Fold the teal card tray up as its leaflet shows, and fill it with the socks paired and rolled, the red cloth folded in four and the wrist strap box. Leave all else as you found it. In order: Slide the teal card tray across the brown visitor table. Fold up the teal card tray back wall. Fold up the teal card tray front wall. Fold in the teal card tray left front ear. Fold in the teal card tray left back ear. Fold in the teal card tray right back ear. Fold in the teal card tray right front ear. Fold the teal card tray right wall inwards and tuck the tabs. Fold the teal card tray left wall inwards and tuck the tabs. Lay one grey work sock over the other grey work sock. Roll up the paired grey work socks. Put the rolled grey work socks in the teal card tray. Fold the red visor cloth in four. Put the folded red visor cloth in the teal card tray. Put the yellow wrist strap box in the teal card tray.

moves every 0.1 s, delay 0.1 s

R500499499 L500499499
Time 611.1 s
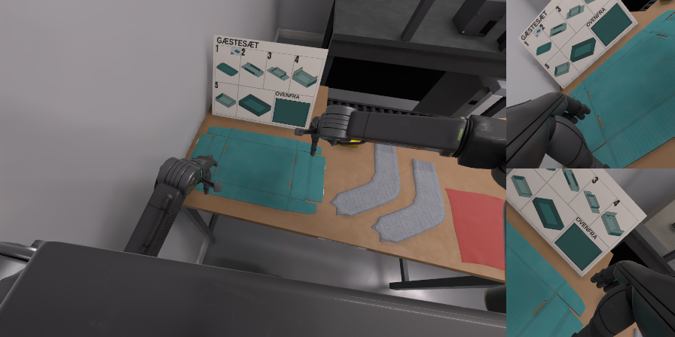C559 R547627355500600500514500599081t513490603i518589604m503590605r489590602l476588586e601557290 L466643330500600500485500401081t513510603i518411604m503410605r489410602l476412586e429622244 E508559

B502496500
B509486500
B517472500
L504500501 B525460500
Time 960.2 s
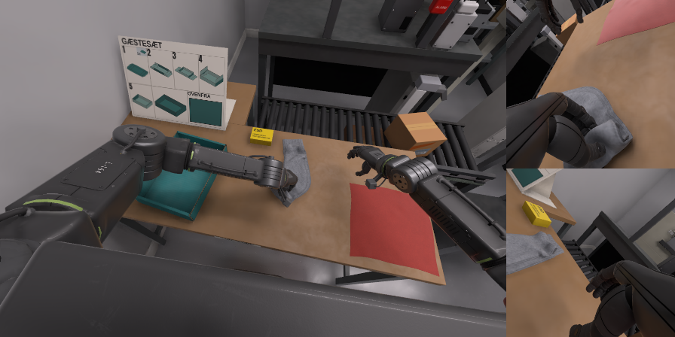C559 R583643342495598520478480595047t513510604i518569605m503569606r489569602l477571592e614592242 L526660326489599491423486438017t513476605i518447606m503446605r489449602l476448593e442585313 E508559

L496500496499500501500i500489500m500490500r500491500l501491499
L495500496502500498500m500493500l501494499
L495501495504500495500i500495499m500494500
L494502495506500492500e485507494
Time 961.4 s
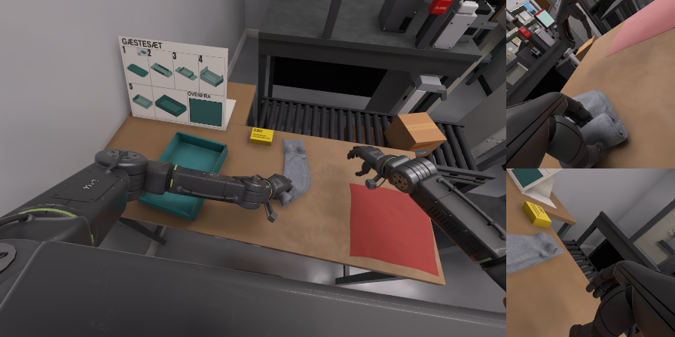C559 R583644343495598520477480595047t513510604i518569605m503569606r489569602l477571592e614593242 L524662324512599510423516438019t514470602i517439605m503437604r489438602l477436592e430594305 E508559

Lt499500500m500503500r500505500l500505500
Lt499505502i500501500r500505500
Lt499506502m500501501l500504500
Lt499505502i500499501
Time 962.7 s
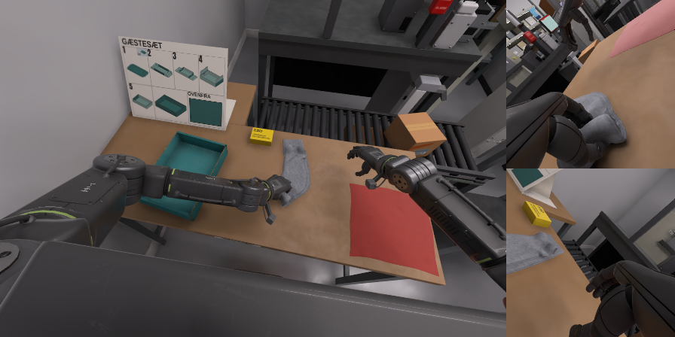C559 R583644343495598520478480595047t513510604i518569605m503569606r489569602l477571592e614593242 L524662324514598512423519439019t513473604i517442605m503440605r489445603l477444592e429596303 E508559

L502500502502500498500i499518493m501510497r500501499
L502500502502500498500t504474483i499519493m501510497r500502499l500502500
L502500502502500498500m500510497r500503500l500502500
L503501502502500498500t505474483i501520493l500502500
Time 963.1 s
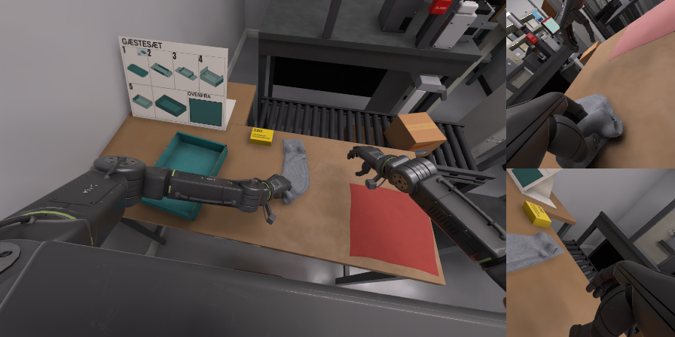C559 R583644343495598520478480595047t513510604i518569605m503569606r489569602l477571592e614593242 L524662325516598513424520439004t513462601i516445604m504445604r489446602l477445592e429596302 E508559

L503500502502500498500i501521492m500510497r500503500l500502500
L502500501501500498500t505473482m501510496l500502500
Li498521492m501511496
hold
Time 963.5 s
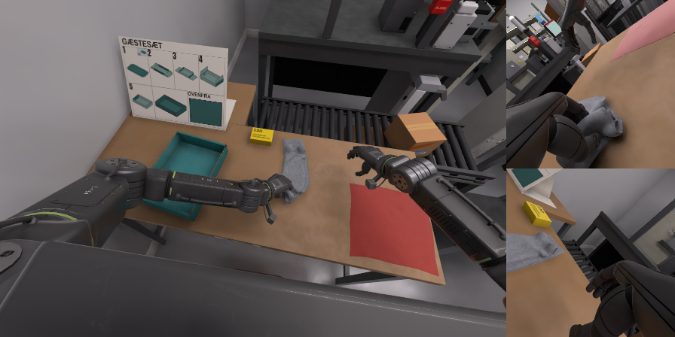C559 R583644343495598520478480595047t513510604i518569605m503569606r489569602l477571592e614593242 L525662326518597515424523439004t514462601i518445605m503446604r489448603l477447592e429597302 E508559

hold
Lt504472482i501522491r500502500l500501500
Lm500510496
L500499500499500502500
L500497500497500504500
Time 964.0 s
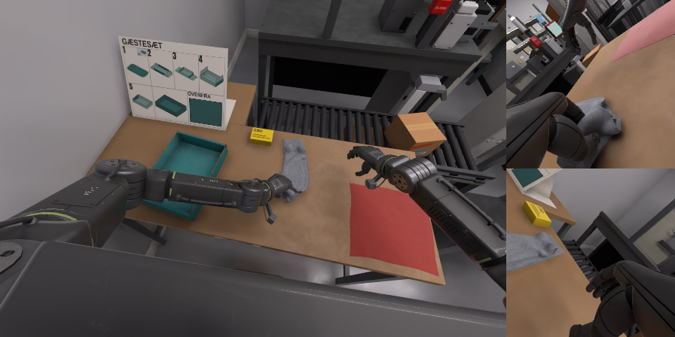C559 R583644343495598520478480595047t513510604i518569605m503569606r489569602l477571592e614593242 L525662326519597515424524439003t513461601i513445605m503447604r489450603l477449592e429598301 E508559

L500494501494500508500
L501491500491500511500t505472481
L500489499489500513500i504523491m501511496
L498488496488500515500e518470526
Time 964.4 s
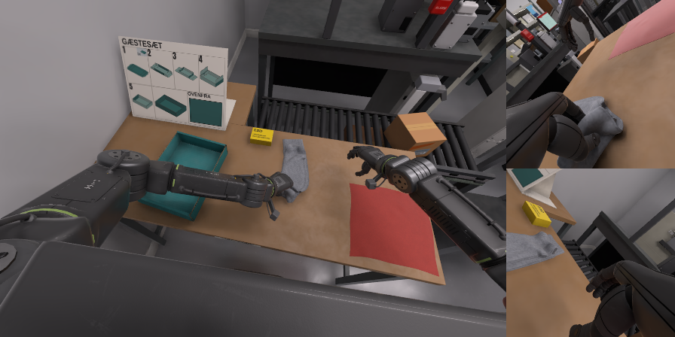C559 R583644343495598520478480595047t513510604i518569605m503569606r489569602l477571592e614593242 L525661326511599509423514438003t514461601i513445605m503447604r489450603l477449592e431594305 E508559

L495487493488500515500l499501500
L493486489488500516500r500501500
L491485487488500516500
L490485485487500516500
